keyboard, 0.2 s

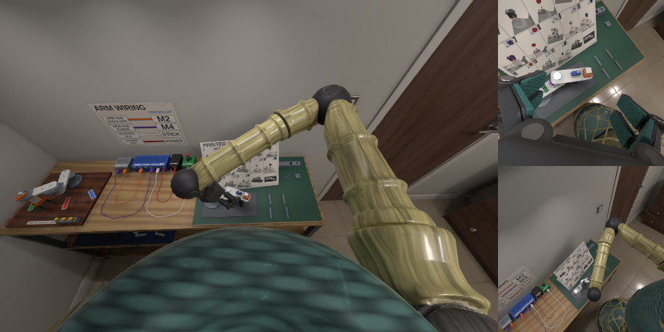R -92 606 329, 37 86 35, 68 1 -73, 112. Head 4 52. Camera 885, 0 79 61, 100 0 0

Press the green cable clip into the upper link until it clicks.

> d2 f1 s2 i1 q1 l1
